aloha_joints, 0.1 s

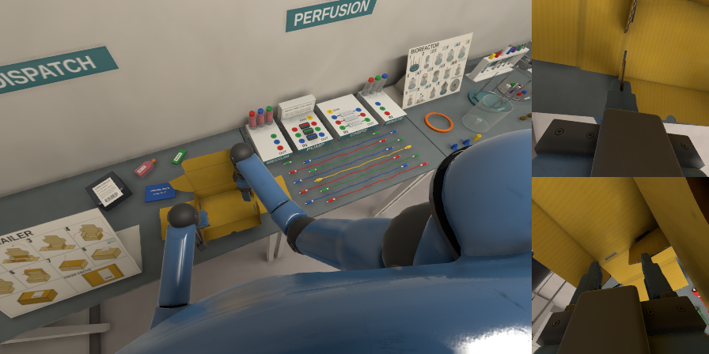R joints -15 18 79 1 -102 -47, 507 -97 866, -9 -1 -100, 88 -47 -8, 60. L joints -18 -6 106 -4 -88 16, 434 118 861, 22 0 -97, -2 -100 0, 3. Torso joints 758. Base. Camera 91 -22 1668, 49 -17 -86, -33 -94 0
[-0.309, -0.097, 1.848, -0.067, -1.536, 0.284, 0.03, -0.263, 0.310, 1.376, 0.013, -1.779, -0.815, 0.64, 0.758, 0.000, 0.000, 0.000]

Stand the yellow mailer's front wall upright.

[-0.243, 0.140, 1.570, 0.020, -1.779, 0.234, 0.03, -0.259, 0.317, 1.352, 0.024, -1.777, -0.821, 0.64, 0.757, 0.000, 0.000, 0.000]
